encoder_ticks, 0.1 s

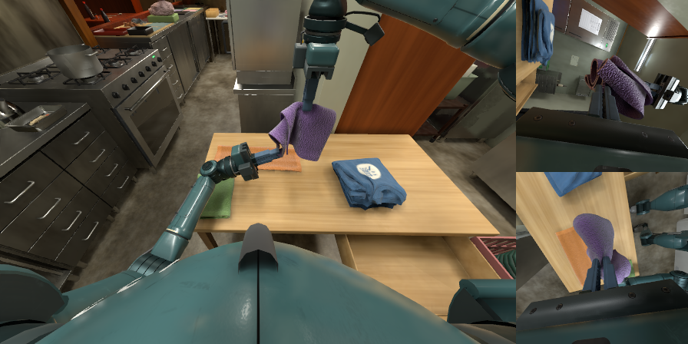R joints 108 26 -87 82 105 -103 -27, 493 -114 1152, -1 -1 -100, -100 9 1, 7. L joints 21 2 -19 79 115 -66 -171, 483 -53 1003, 8 -95 31, 12 32 94, 3. Torso joints 424. Base. Head 0 49. Camera 107 0 1349, 66 0 -75, 0 -100 0
3278,2348,1055,2980,3244,873,1741,7,2288,2070,1837,2942,3353,1299,105,3,424,0,0,2048,2049,2603

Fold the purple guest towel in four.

3276,2350,1055,2986,3238,878,1737,4,2283,2081,1832,2959,3348,1313,155,0,424,0,0,2048,2050,2603
